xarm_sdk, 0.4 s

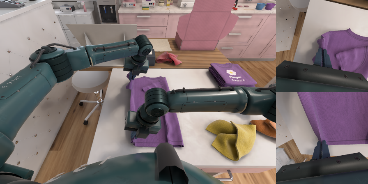R 306 69 847, -5 29 -96, 18 -94 -29, 5. L 591 147 891, 19 29 -94, 29 -93 -23, 4. Base. Head 11 46. Camera 108 16 1293, 68 14 -72, 20 -98 0
right.set_servo_cartesian([306.2, 69.2, 847.4, -162.8, -0.4, 10.9])
right.set_gripper_position(37)
left.set_servo_cartesian([590.9, 147.2, 891.0, -166.5, -15.3, 13.8])
left.set_gripper_position(34)
base.move(0.0, 0.0, 0.0)
head.move(11.5, 45.8)

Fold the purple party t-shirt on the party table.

right.set_servo_cartesian([310.2, 46.2, 851.7, -153.9, -0.4, 11.3])
right.set_gripper_position(50)
left.set_servo_cartesian([604.0, 83.2, 898.1, -159.1, -16.4, -0.5])
left.set_gripper_position(43)
base.move(-0.1, -0.2, 0.0)
